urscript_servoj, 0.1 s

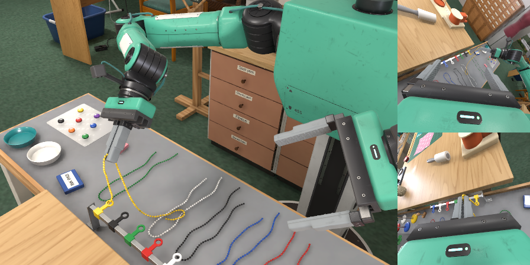R joints 64 65 -61 130 -130 59 70, 589 -233 997, 74 31 -60, 12 -93 -34, 3. L joints 57 43 -27 129 -100 76 39, 523 115 1128, 46 -74 -50, -63 -67 40, 110. Torso joints 565. Camera 848 254 1453, -58 -55 -60, -70 72 1
servoj([1.1216, 1.1427, -1.0612, 2.2633, -2.2685, 1.0370, 1.2144]) # right
rq_move(247) # right
servoj([0.9873, 0.7475, -0.4731, 2.2452, -1.7537, 1.3197, 0.6797]) # left
rq_move(0) # left
set_torso([0.565])

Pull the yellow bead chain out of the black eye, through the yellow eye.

servoj([1.1213, 1.1380, -1.0615, 2.2533, -2.2684, 1.0337, 1.2089]) # right
rq_move(255) # right
